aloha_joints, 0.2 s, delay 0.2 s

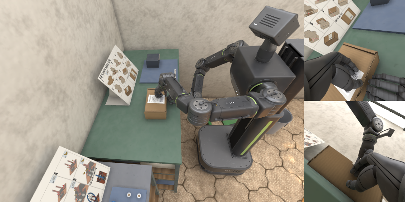R joints 39 33 -88 108 109 66 -71, 504 -9 40, 89 27 -37, 36 11 93, 18, tips 13 24 105, 17 54 105, 4 54 105, -10 55 102, -23 57 92. L joints 93 18 -97 85 83 -63 44, 547 -25 93, -27 2 -96, -86 45 25, 19, tips 13 -23 105, 18 -55 105, 3 -55 105, -10 -56 102, -23 -58 92. Torso joints 662. Base. Camera 486 679 844, 14 -65 -75, -99 -9 -10
[1.626, 0.322, -1.696, 1.480, 1.442, -1.102, 0.770, 0.24, 0.013, -0.023, 0.105, 0.018, -0.055, 0.105, 0.003, -0.055, 0.105, -0.010, -0.056, 0.102, -0.023, -0.058, 0.092, 0.676, 0.577, -1.529, 1.886, 1.903, 1.153, -1.246, 0.23, 0.013, 0.024, 0.105, 0.017, 0.054, 0.105, 0.004, 0.054, 0.105, -0.010, 0.055, 0.102, -0.023, 0.057, 0.092, 0.662, 0.000, 0.000, 0.000]

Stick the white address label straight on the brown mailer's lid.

[1.627, 0.334, -1.653, 1.352, 1.516, -1.137, 0.605, 0.26, 0.013, -0.023, 0.104, 0.018, -0.055, 0.106, 0.003, -0.056, 0.106, -0.010, -0.057, 0.102, -0.023, -0.058, 0.092, 0.676, 0.577, -1.529, 1.886, 1.904, 1.153, -1.247, 0.23, 0.013, 0.023, 0.104, 0.017, 0.054, 0.105, 0.004, 0.054, 0.105, -0.010, 0.055, 0.102, -0.023, 0.057, 0.092, 0.662, 0.000, 0.000, 0.000]
